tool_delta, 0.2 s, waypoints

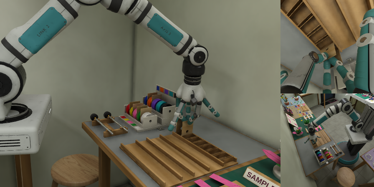R 195 373 951, 2 99 11, -51 -9 85, 5, tips 0 -9 147, 109 -35 133, 7 9 147, -7 9 147, -111 -36 131. Base. Camera 448, 1 28 96, 100 -4 0

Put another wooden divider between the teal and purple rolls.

R500500497500500501495t500508496i501500498m495494496r505495497l501501501 B500500500
